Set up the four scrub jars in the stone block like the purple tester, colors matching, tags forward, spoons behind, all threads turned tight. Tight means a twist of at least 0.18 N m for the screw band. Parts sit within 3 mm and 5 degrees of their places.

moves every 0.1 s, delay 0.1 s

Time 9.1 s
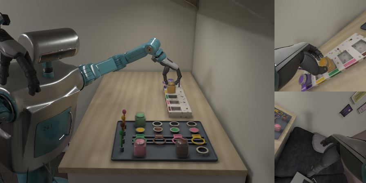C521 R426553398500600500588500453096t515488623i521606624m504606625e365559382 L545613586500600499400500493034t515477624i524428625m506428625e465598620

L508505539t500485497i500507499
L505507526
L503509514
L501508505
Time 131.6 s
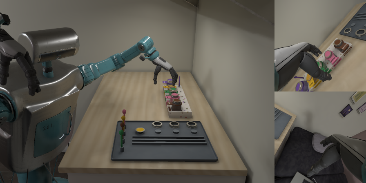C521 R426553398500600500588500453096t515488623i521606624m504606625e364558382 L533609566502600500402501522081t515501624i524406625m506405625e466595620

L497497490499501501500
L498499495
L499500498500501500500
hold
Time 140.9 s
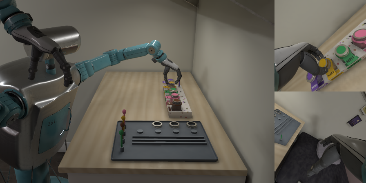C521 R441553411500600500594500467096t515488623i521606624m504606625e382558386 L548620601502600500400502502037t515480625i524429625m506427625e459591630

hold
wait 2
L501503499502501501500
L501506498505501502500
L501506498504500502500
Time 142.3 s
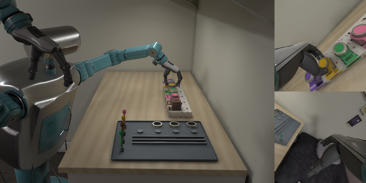C521 R441553411500600500594500467096t515488623i521606624m504606625e382558386 L548622601499600505400499502044t515483625i524425625m506424625e460591630

Li500497501
hold
Li500499500
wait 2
L500493500t500504500i500496500m500496500
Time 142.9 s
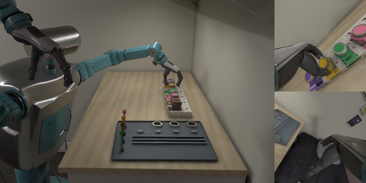C521 R441553411500600500594500467096t515488623i521606624m504606625e382558386 L548622601499600505400499502050t515486625i524421625m506421625e460591630

L501486498
L502482489500499500500m500497500
L502482477500498500500
L504485463500496500500
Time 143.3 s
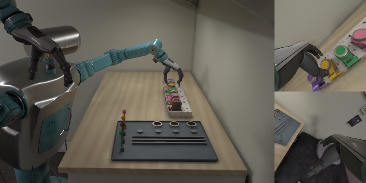C521 R441553411500600500594500467096t515488623i521606624m504606625e382558386 L549617598499600505400499501057t515489625i524418625m506417625e463589627

L506490453499494500500
L507496447499492500500
L506500446499491500500e526488473
L506503446499491500500e526487469
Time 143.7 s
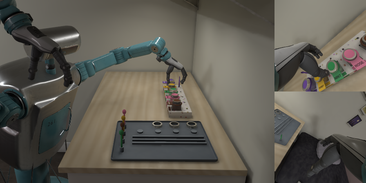C521 R441553411500600500594500467096t515488623i521606624m504606625e382558386 L551613578499600504400499492057t515489625i524417625m506417625e474584617

L507504446499492499500
L507505445499492499500
L506506445499492500500
L506504446499492500500
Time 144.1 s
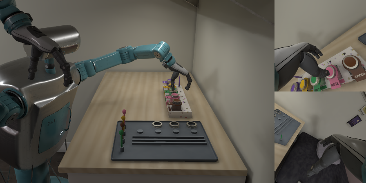C521 R441553411500600500594500467096t515488623i521606624m504606625e382558386 L554615554499600502402500480057t515489625i524417625m506417625e485581602

L506504446499491500500e520492451
L507505446499491499500e517492448
L507508446499492499500
L506512448499492499500
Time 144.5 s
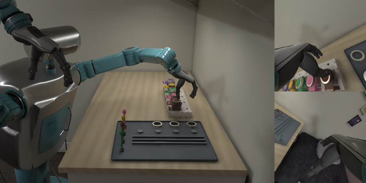C521 R441553411500600500594500467096t515488623i521606624m504606625e382558386 L557617531499600501406500467057t515489625i524417625m506417625e493579580

L505517450499492499500
L505523458500494499500
L504526468500496500500
L502523482500497500500
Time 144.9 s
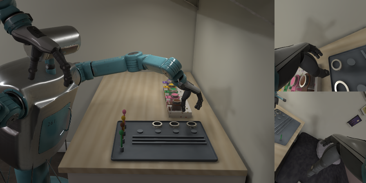C521 R441553411500600500594500467096t515488623i521606624m504606625e382558386 L559625512500600500409500458057t515489625i524417625m506417625e495583560

L501519492
L500513498
L500507500
hold
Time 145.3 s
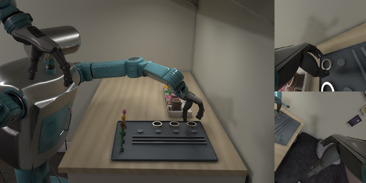C521 R441553411500600500594500467096t515488623i521606624m504606625e382558386 L560632509499600500410500456057t515489625i524417625m506417625e495586558

hold
hold
L501505501
L501510501e500502502
L500513501e500503503
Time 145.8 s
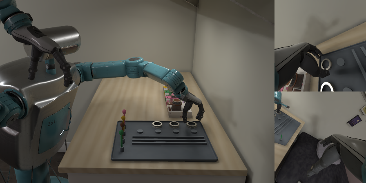C521 R441553411500600500594500467096t515488623i521606624m504606625e382558386 L560634509500600500410500456057t515489625i524417625m506417625e496587558

L500511500t500497500i499503500m500503500e500505502
L500509500t500492500i499509500m500508500e500504501
L500505500t500488500i500512500m500512500
L500502500t500497500i500503500m500504500
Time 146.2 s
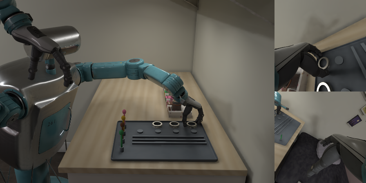C521 R441553411500600500594500467096t515488623i521606624m504606625e382558386 L560638509500600500410500456048t515485625i524423625m506422625e496588559

Lt501495499i500502500m500502500
Lt501487497i499504499m500504498
Lt502480495i499509498m500508497
Lt501482496i499509498m500509497
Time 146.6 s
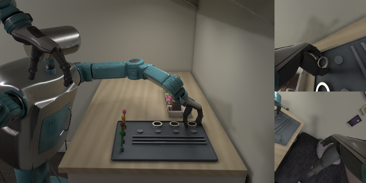C521 R441553411500600500594500467096t515488623i521606624m504606625e382558386 L560638509500600500410500456041t515481624i524425625m507425625e496589559

Lt501481496i499511498m499511497
hold
hold
L500493500m500510498
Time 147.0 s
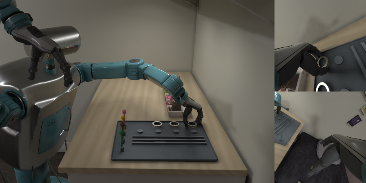C521 R441553411500600500594500467096t515488623i521606624m504606625e382558386 L560638509500600500410500456040t515480624i524426625m506426625e496589559

L500485500
L499475503499498499500
L498468509499494499500
L498464520500489500500
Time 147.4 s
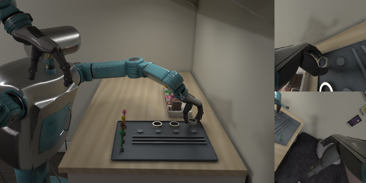C521 R441553411500600500594500467096t515488623i521606624m504606625e382558386 L560631510500600500411500454040t515480624i524426625m506426625e495584560

L497465530500485501500
L496471540500482501500e497483519
L494479546500481500500e498488525
L494487549501481500500e497492528
